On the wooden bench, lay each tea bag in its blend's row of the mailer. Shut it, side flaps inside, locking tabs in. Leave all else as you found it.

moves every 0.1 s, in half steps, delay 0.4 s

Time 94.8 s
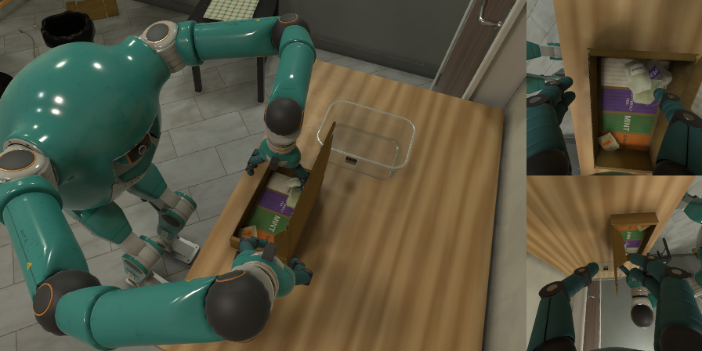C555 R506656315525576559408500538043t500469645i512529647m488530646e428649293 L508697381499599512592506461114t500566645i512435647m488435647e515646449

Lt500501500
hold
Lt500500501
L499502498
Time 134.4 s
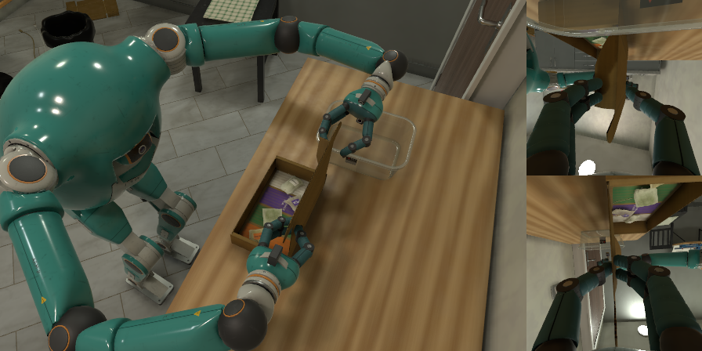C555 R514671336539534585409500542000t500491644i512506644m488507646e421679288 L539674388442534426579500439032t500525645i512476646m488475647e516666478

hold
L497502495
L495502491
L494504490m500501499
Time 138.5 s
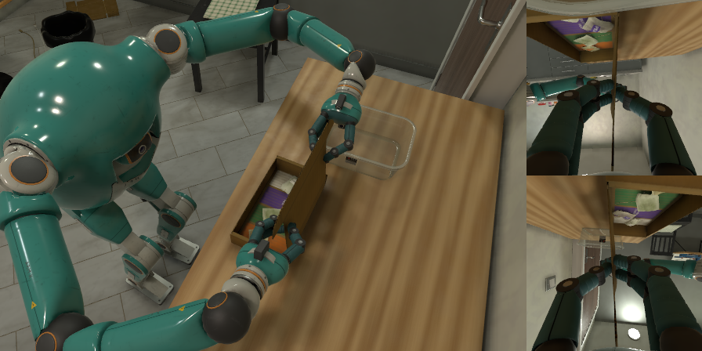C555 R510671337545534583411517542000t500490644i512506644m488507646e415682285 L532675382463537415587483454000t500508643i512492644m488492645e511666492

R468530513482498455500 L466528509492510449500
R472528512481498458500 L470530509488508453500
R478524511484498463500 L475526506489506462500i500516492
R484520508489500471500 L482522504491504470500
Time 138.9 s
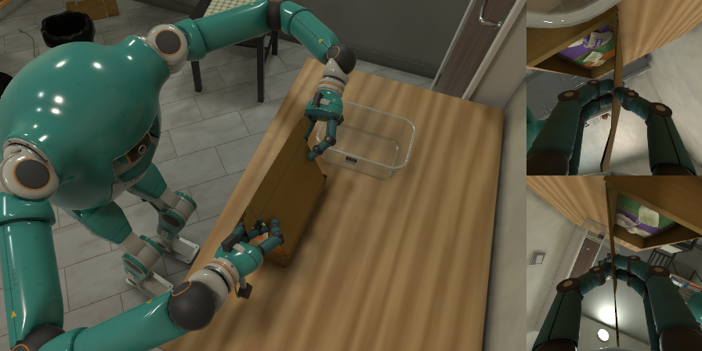C555 R502674340556530578422551536000t500491644i512506644m488507646e402688282 L524678385470545416569449449000t500508643i512492645m488492645e507663500

R491510505495500484500 L489516502496502482500
R498502504 L496508500
hold
R501500502500500500500
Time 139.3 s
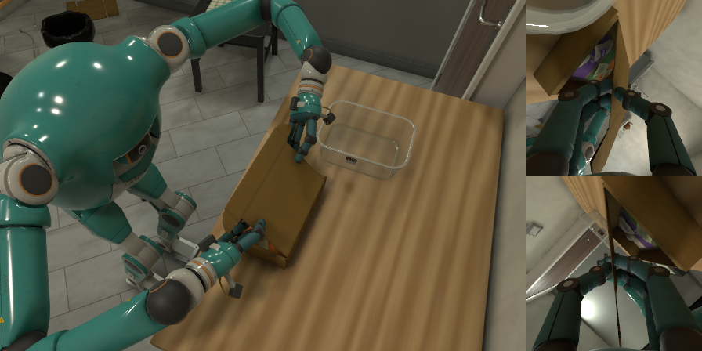C555 R496680342564522574442577526000t500491644i512506644m488507646e392697282 L518684387481546413545426450000t500508643i512492645m488492645e503661507

Li500517491
R501500502498498501500t500514494i500489495m500485493 Lt500487494i500514493m500511495
R500502500490492504500t500505498i500496498m500494498 L500504500505506497500t500495498i500505498m500504498
R498502497481484507500t500499500i500501500m500501500 L499504503509512495500t500501500i500499500m500499500
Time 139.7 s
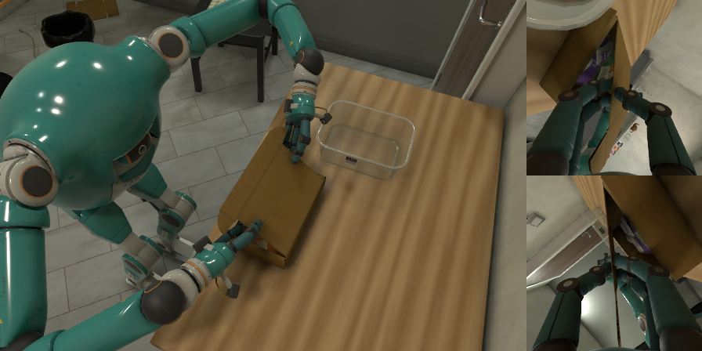C555 R495682342565520573448582524000t500491644i512505644m488507646e389699283 L517685387484546413538421452000t500508643i512492645m488493645e501661509

R497500495475480508500t500498500i500502500m500502500 L500504504510514494500t500502500i500498500m500498500
R497500495470480509500t500500499i500499499m500500499 L500504504511514491500t500499500i500500499m500501500
R496500493466480509500t500500499i500500499m500500499 L501502506514516489500t500499499i500499499m500500499
R496500490464476510500t500496500i500504500m500505500 L501502506517520490500t500503500i500494500m500495500
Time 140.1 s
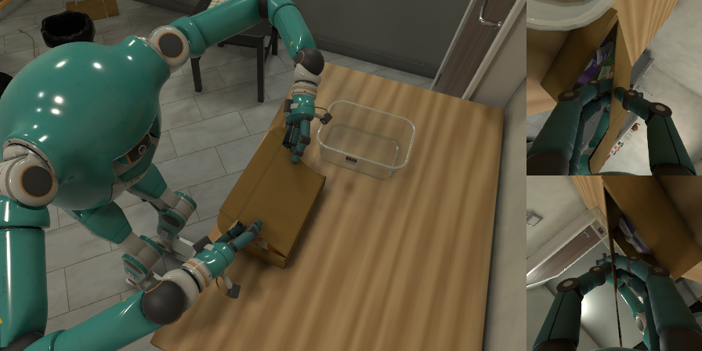C555 R495682342564523574447582520000t500490644i512506644m488508646e390698283 L517685387483547413536421450000t500508643i512492646m488492645e502661508

R496500490462476511500t500494500i500508501m500509500 L501502506519522489500t500506500i500492501m500493500
R498500492462476511500t500494501m500508500 L501502506519522489500t500506500i500495501m500494500
R496502493461474510500t500490501i500511502m500510500 L501504506521524485500t500512500i500492500m500489500
R494506494462472507500t500493500m500506500 L500508507523526481500t500511500i500494500m500493500
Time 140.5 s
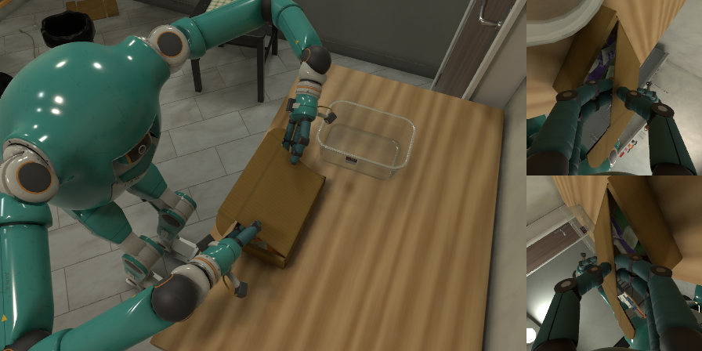C555 R494683342550543575441580494005t500488645i512508644m488510646e398689281 L517686389477556420525424440005t500512644i512490646m488490646e504662505

R494506494462472507500t500494500 L500508507527526479500t500509500i500495500
R494508494462474507500t500495500i500504500m500503500 L500508507529526478500t500507501i500494501m500495501
R494510494464478503500t500492500i500507500m500506500 L499512506524522478500t500503501i500493501m500494501
R492516495468480501500t500493500 L497516507520518476500i500494500
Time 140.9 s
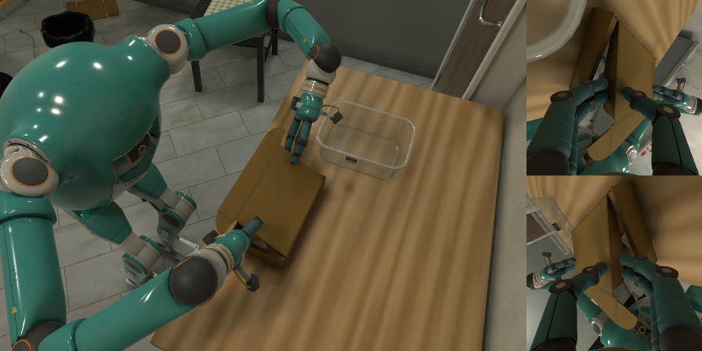C555 R493684340532567567439569461022t500480645i512517646m488519646e409679282 L517687390470569434506432427022t500521645i512482646m488481646e508662498

R493516497469482500500 L495518508518516475500e506484480
R493514497471486499500i500505500m500505500 L497516507519514477500t500503500i500496500m500496500e505480481
R493514497478490499500t500499500i500505500m500505500 L500516507515510482500t500504500i500495500m500495500e504490483
R496514498486492499500 L500514504509508488500t500504500
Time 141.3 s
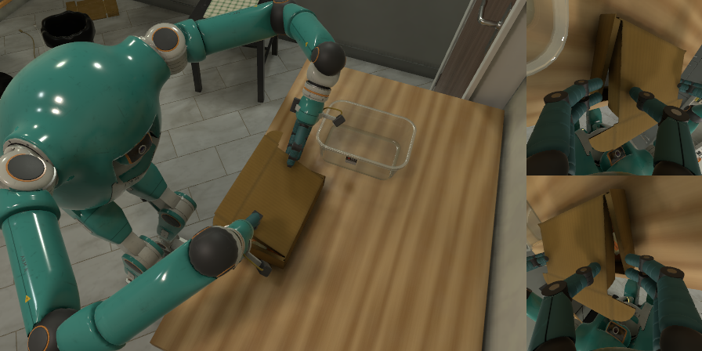C555 R491686339518584551447552433037t500471646i512524646m488525646e418672286 L517690392472584454482448416039t500531645i512475647m488474647e512659488

R496516498488494500500 L499518506506506491500
R496512498490494499500t500497500i500504500m500504500 L500514504505506492500t500504499i500496500m500497500
R498512497494496499500i500503500 L500512504504504495500i500497500m500497500
R498510497 L499510503
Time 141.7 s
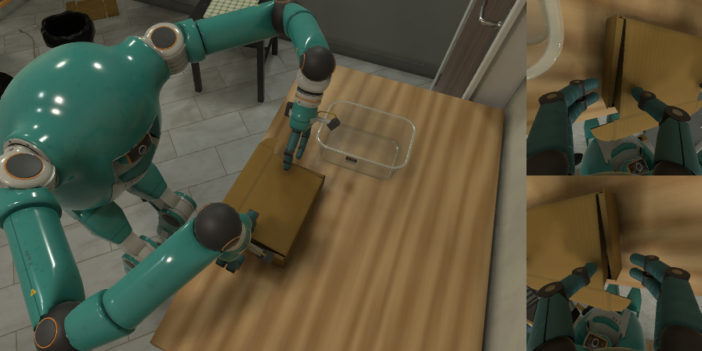C555 R489690338514593534455537418048t500466645i512531646m488531647e421668287 L516693394483593467465463414048t500534646i512470647m488469647e513656485

R498508497 L501510502500502500500
R499508498500498500500 L501510502t500499500
L501506502
Lt500497501
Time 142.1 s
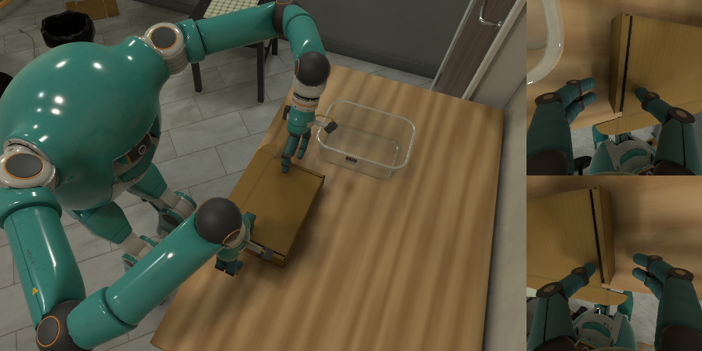C555 R489693337513595528459531414053t500464645i512534646m488534647e422669287 L517696395487595472460469414056t500539645i512465647m488466647e514657484

hold
L500504500502500499500t500496501
Lt500495500
L500502500t500495500
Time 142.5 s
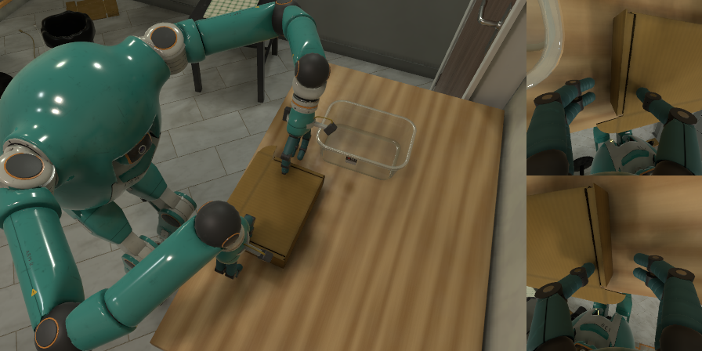C555 R488694337513595528460531414055t500463645i512535646m488535646e421669287 L517698396486595471459468414058t500541645i512465647m488465647e513658485

L500498500500500500500t500499500i500495500m500495500
L498492501t500509500i500486500m500487500
L498484501t500517500i500483500m500483500
L496470500500498500500
L493462500501494497500t500507500
L481464495501478490500
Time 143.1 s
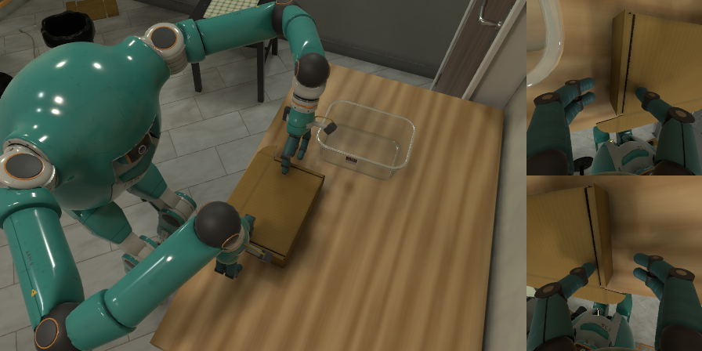C555 R488694337513595528460531414055t500463645i512535646m488535646e421669287 L517697396486595471459468414058t500539646i512464647m488464647e513657485

L468474489501460483500
L464488487502454480500
L467500488503458482500
L475514490502472487500
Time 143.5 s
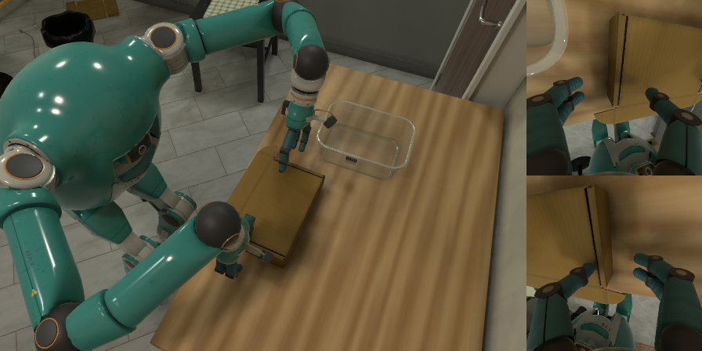C555 R488694337513595528460531414055t500463645i512535646m488535646e421669287 L516692396488595471461469414089t500555646i512448647m488448647e513655484

L486528492501486494500
L491532494
Rt500501501 L493530493
L494526490e503506493
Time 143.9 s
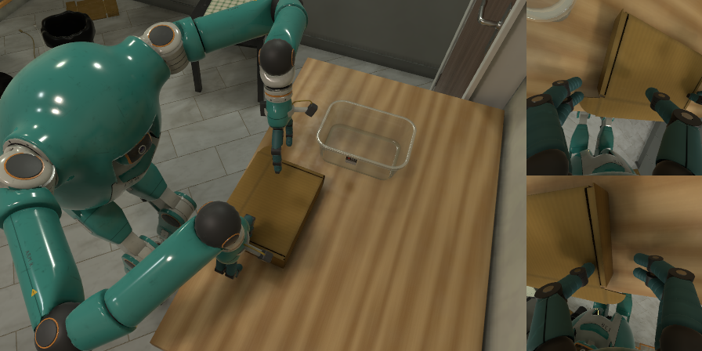C555 R488694337513595528460531414055t500463645i512535646m488535646e421669287 L509688393510595472485474405090t500554646i512447647m488447647e513650482

L492522486
L494516487
L496516490
R500502500 L500512496
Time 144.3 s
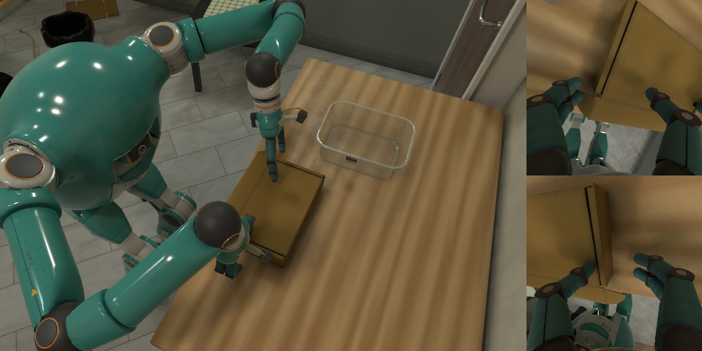C555 R488694337513595528460531414055t500463645i512535646m488535646e421669287 L507694392514595473490474404090t500554646i512447647m488447647e514652479

R500500500t500500499 L499516498500500500500
R500494500 L499518498t500500499
R500486500 Lm500501500
R500474500 Lt500498500
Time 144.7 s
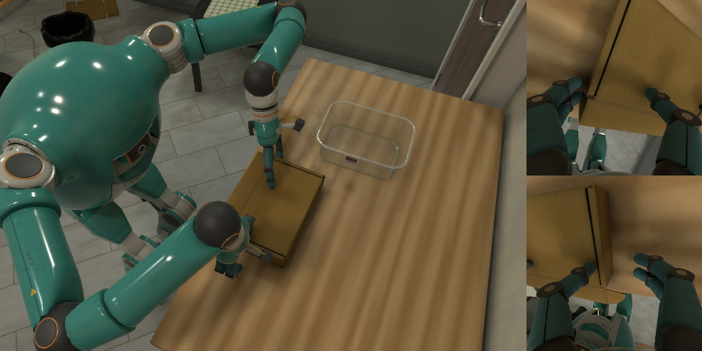C555 R488694337513595528460531414054t500464646i512535646m488535646e421669287 L505698389514595473490474404090t500554646i512447647m488446647e515653477

R497464502
R486466511501500494500 Lt500497501
R474476523502498492500
R466488533504496491500 Lt500496502m500501500
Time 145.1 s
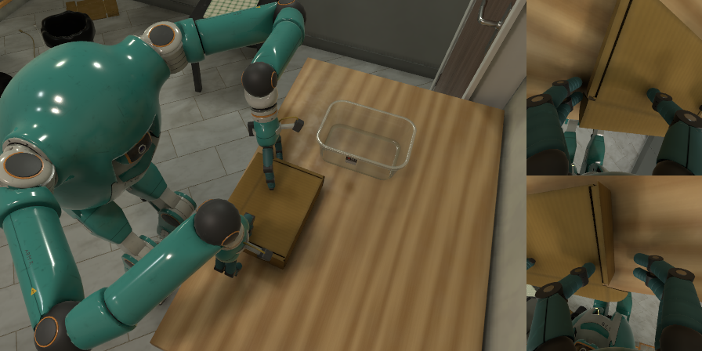C555 R488693337513595528460531414054t500464645i512535646m488535646e421668287 L505698389514594471490472405092t500556644i512447647m488446647e515654478

R462494537505496490500 Lt500495502
R464500534505496490500 Lm500502499
R470506528504498491500
R482520520504498495500 Lt500495501
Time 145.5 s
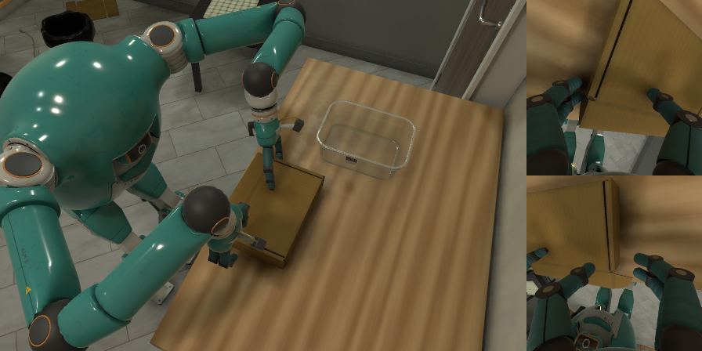C555 R485686340516594529461533414054t500464645i512535646m488535646e420666286 L505698389514594470490471405092t500556644i512447647m488447647e515654478

R491530512 Lt500495501m500501500
R498532508 Lt500494501
R502526508500500500500
R505520511 Lm500500501
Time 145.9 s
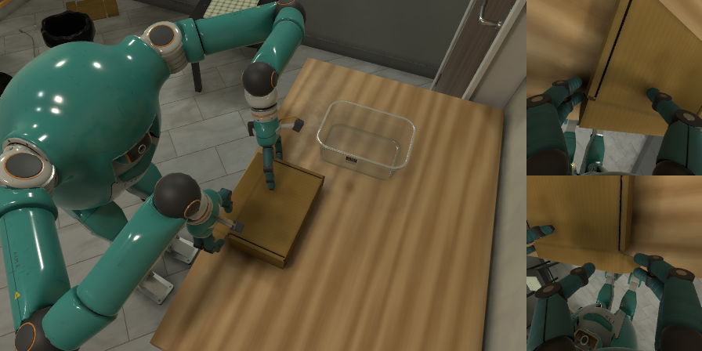C555 R477685348522592532466538414054t500464645i512535646m488535646e415667284 L505698389514594470490471405091t500556645i512447647m488447646e515654478

R507516512
R507510512 Lt500494501
R506506510
Lt500493501
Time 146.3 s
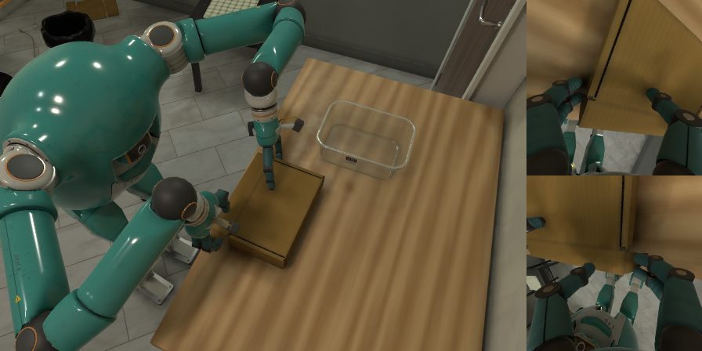C555 R476691350523592533467539414054t500464645i512535646m488535646e414671284 L505698389514594470490471405091t500555645i512447647m488447646e515654478

hold
hold
R502502503 L498516501502496503500
R504506507 L497516502499492506500
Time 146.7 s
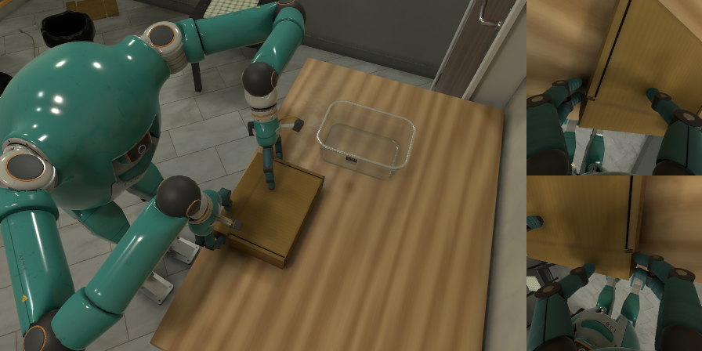C555 R477694353523592533467539414055t500464645i512536646m488536646e416672285 L505698389514594470490471405091t500555645i512447647m488447647e515654478

R503508505 L498516504t500493501
R503510501 L499514503506498501500
R502510499 Lm500501500
R500508500
